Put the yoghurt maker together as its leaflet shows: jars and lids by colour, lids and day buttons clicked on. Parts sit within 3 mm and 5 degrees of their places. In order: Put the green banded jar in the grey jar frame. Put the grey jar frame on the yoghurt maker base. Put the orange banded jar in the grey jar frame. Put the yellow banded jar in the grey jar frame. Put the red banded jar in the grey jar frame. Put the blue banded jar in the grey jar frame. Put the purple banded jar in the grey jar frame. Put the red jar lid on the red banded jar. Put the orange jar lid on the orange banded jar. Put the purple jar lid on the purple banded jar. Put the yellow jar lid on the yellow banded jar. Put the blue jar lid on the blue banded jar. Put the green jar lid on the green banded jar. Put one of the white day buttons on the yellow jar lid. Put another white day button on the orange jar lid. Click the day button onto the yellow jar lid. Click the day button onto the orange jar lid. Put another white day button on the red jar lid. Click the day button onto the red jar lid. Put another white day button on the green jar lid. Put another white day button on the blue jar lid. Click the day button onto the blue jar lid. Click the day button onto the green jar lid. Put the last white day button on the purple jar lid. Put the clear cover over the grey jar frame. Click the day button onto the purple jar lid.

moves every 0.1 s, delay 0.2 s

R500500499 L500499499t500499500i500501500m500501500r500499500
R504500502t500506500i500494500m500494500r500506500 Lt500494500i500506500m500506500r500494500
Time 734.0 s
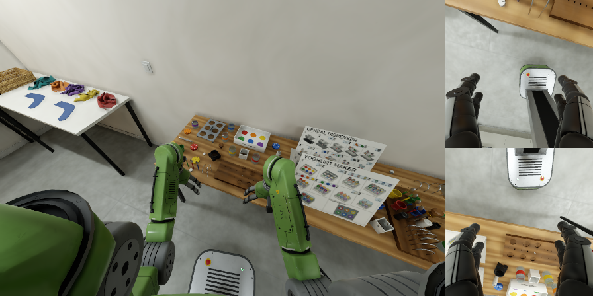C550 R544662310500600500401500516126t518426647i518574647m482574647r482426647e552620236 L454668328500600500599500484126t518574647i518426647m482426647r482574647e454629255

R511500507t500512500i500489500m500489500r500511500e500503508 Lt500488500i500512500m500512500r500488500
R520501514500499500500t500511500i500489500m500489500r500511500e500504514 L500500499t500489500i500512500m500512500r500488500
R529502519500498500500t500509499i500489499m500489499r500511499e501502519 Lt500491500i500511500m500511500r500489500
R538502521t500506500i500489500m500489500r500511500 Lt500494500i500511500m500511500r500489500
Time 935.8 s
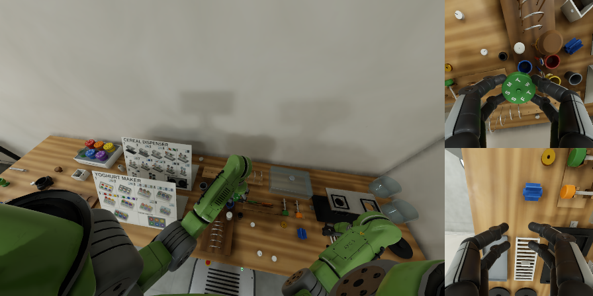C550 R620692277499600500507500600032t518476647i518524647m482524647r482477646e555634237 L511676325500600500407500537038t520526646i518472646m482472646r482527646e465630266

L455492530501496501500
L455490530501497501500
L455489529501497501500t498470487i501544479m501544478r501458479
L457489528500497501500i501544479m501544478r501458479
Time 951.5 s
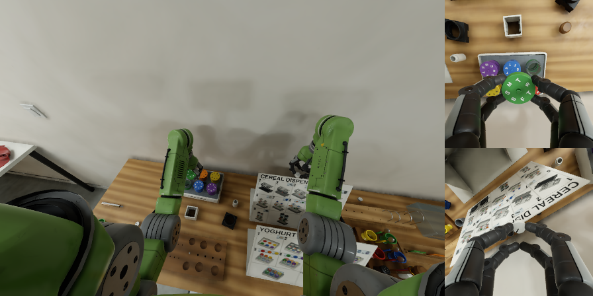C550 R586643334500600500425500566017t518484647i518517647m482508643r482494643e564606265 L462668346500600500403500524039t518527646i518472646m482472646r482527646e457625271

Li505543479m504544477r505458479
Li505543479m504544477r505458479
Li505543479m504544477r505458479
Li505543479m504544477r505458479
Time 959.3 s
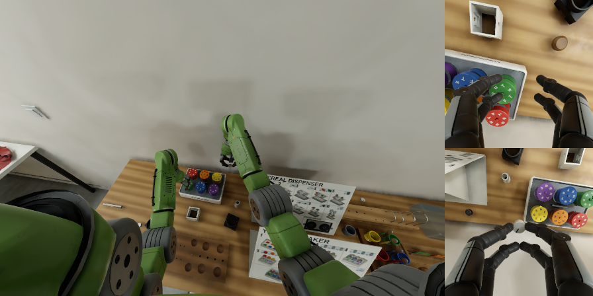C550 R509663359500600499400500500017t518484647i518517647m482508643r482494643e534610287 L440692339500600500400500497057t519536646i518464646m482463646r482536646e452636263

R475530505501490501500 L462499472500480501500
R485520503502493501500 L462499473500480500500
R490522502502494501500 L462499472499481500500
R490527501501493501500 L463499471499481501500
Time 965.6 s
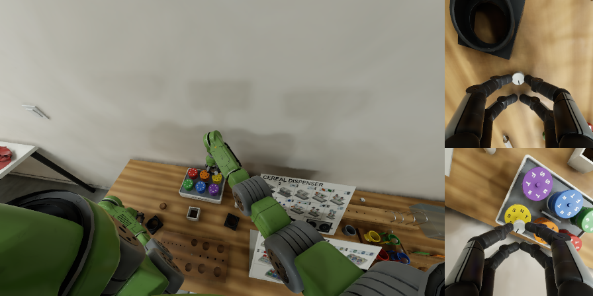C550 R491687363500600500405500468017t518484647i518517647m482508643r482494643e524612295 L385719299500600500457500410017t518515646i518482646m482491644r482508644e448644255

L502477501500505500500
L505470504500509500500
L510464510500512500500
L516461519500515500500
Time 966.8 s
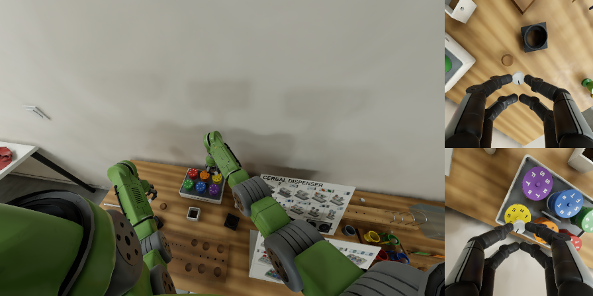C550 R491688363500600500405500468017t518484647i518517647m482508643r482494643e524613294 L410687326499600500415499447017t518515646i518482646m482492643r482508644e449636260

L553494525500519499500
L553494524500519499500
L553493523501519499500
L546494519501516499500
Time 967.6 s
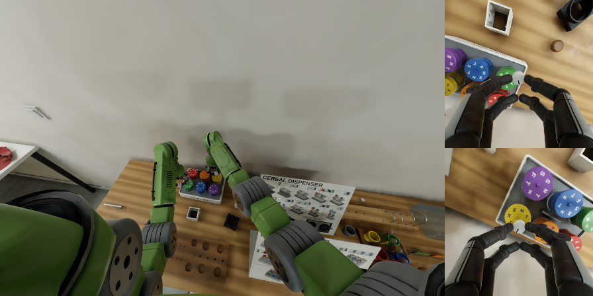C550 R490688363500600500405500468017t518484647i518517647m482508643r482494643e523613294 L445683344500600500400500490017t518515646i518482646m482492643r482508643e453634268

L515495506501504500500
hold
hold
hold
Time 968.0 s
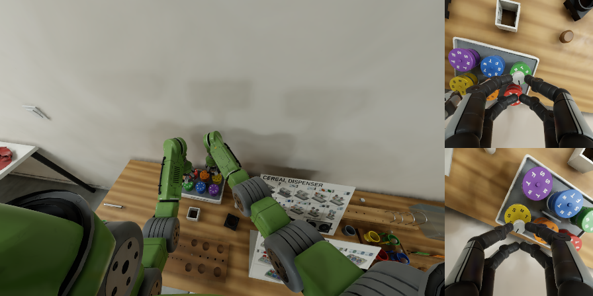C550 R490688363500600500405500468017t518484647i518517647m482508643r482494643e523613294 L452681347500600500400500497017t518515647i518482646m482492643r482508643e454633271

hold
R503503497501498500500e501510498 Le500506503
R504508496501496500500
R504512496500496500500
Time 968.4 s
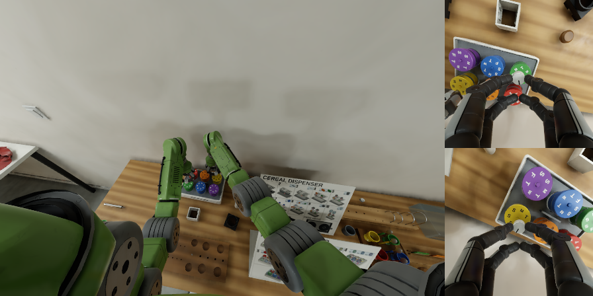C550 R491688363500600500406500467017t518484647i518517647m482508643r482494643e524614294 L452680347500600500400500497017t518515647i518482646m482492643r482508643e454634271

R502511498
R501511498500500500500
R500508498 Li499510497
R500504499
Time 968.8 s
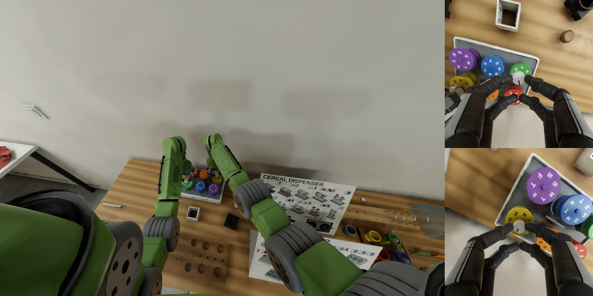C550 R491692362500600500407500464017t518484647i518517647m482508643r482494643e524615293 L452679347500600500400500497017t518515647i518482646m482492643r482508643e454633271

R501503498
R501502499
Li499510497
Li499510497
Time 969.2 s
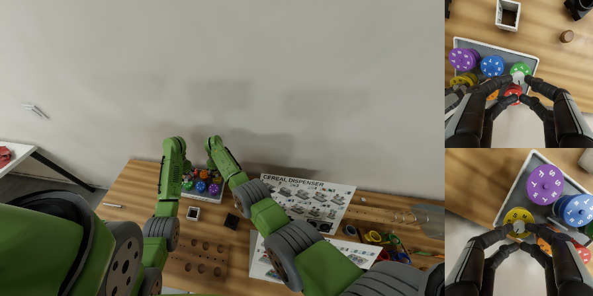C550 R491694362500600500407500464017t518484647i518517647m482508643r482494643e524615294 L452679347500600500400500497017t518515647i518482646m482492643r482508643e454633271

Li499510497
Li499510497
Li499510497
Li499510497
Li499510497
Li498510497
Li498510497
Rt500506498i500493498m500499500 Li498510497
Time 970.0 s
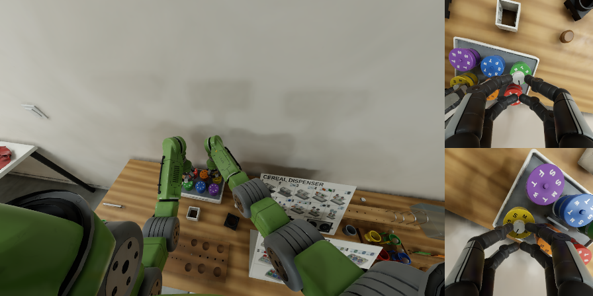C550 R491694363500600500407500464017t518484647i518517647m482508644r482494643e524615294 L452679347500600500400500497017t518515647i518482646m482492643r482508643e454633272

Rt500502499i500497499 Li498510497
Rt500499500i500501500m500501500r500499500 Li498510497
Rt500498500i500501500m500502500r500498500 Li498510497
Rt500498500i500502500m500503500r500497500 Li498510497
Rt500498500i500502500m500503500r500497500 Li498510496
Rt500496500i500505500m500504500r500496500 Li498510496
R501496498t500495500i500505500 Li498510496
R501492498i500505500 Li498510497
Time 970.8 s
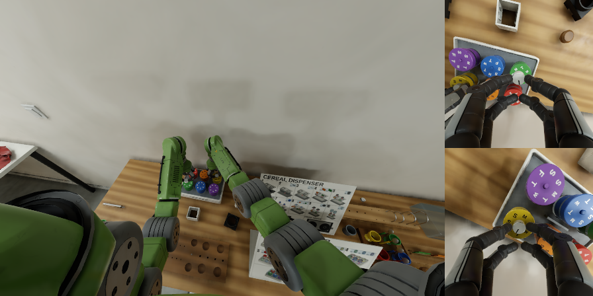C550 R491694362500600500407500464023t518481647i518520646m482512644r482490643e524615294 L452679347500600500400500497017t518515647i518482646m482492643r482508643e454633271

R501489499t500499500i500501500m500504501r500494502 Li498510497
R502488500t500501500i500498500m500505502r500493502 Li498510497
R505491501i500497500m500506503r500493503 Li498510497
R509495502r500495502 Li498510497
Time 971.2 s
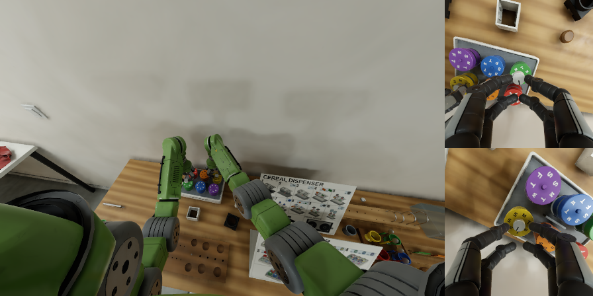C550 R491691363500600500407500464030t518478647i518524647m482516644r482485645e524615293 L452679347500600500400500497017t518515647i518482646m482492643r482508643e454633271

R511499502m500503501 Li498510497
R511501503r500498500 Li498510497
R507502502 Li498510497
R503503500m500501500r500499500 Li498510497
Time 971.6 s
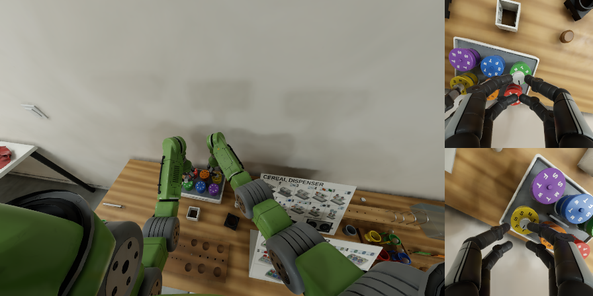C550 R495690364500600500407500464027t518479647i518521647m482520646r482480646e526615294 L452679347500600500400500497017t518515647i518482646m482492643r482508643e454633271

R501504498 Li498510496
R501504498 Li498510496
R501504498 Li498510496
R502505499 Li498510497
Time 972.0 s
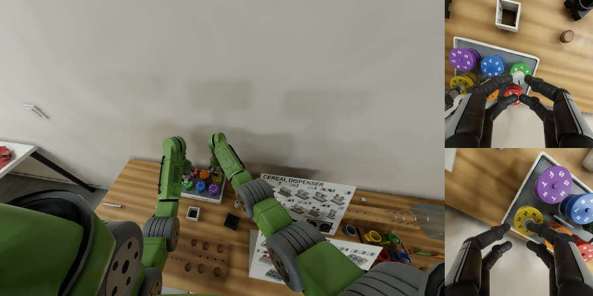C550 R495691364500600500407500464026t518479647i518521646m482521646r482480646e526615294 L452679347500600500400500497017t518516647i518483646m482492643r482508643e454633272

R502505499 Li498510497
R502505499 Li498510497
Ri500502502 Li498510497
Li498510497
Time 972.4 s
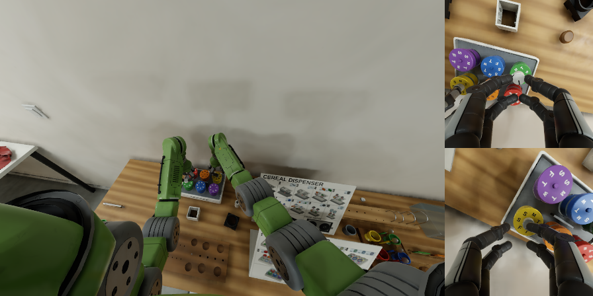C550 R495692365500600500407500464025t518479647i518520645m482521646r482479646e526615295 L452679348500600500400500497017t518515647i518482646m482492643r482508643e454633272

Li498510497
R502505498i500503503 Li498510497
R502504498t500497500i500506503m500503500r500497500 Li498510497
R502500498i500507503 Li497510496
R502495498i500508503r500497500 L501500499499500500500i497510496
R502485498i500507502 Li497510496
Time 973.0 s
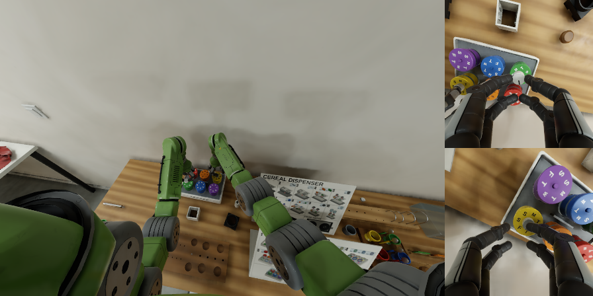C550 R495692365500600500407500464027t518477647i518520646m482522646r482478646e526615295 L452679348500600500400500497017t518515647i518482646m482492643r482508643e454633272

R504475497i500506501 L502499499500501500500i497510497
R513467492501499500500i500499499 L506500502501503500500i497510497
R523464487i500497498 L512503507500506500500i497510497
R532462485500499500500 L521506513500510500500i497510497
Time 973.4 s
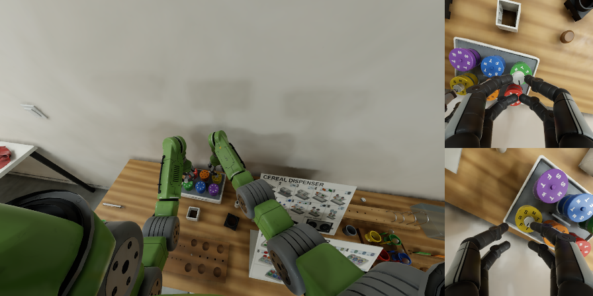C550 R497685364500600500407500464036t518476647i518528648m482524647r482476646e528616291 L453680347500600500400500498017t518515647i518482646m482492643r482508643e454633272

R536463485499499499500 L527507519501514500500i497510497
R530472488i500499500 L531509524501516500500i497510497
R521481492 L531509525500516500500i497510497
R520481491498499500500 L521505517501511500500i497510497
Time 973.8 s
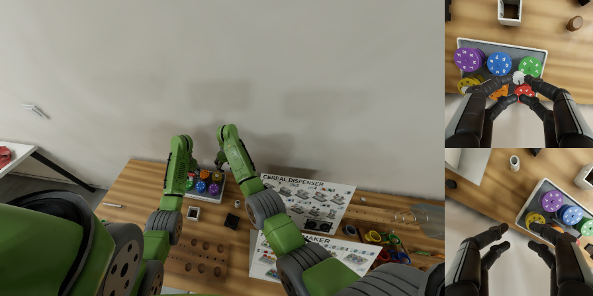C550 R508671359500600502407500463033t518476647i518525646m482524647r482476646e534617286 L460682353500600499401500511017t518515647i518482646m482492643r482508643e456633278

R522477489499499500500e510488493 L510501508501506500500i497510497e503501505
R515483491 L506500503501504499500i497510496
R507492494 L509500505501505499500i497510496
L516504510501508500500i497510496
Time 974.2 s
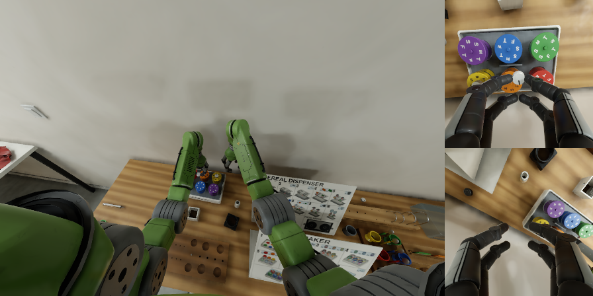C550 R517662355499600501408500462032t518476647i518524647m482524647r482476646e539614280 L468685360500600499404500528017t518515647i518482646m482492643r482508643e459633284

L521505515500510500500i497510497
L516504511500507500500i497510497
L506500504501503500500i497510497
L501499498i497510497
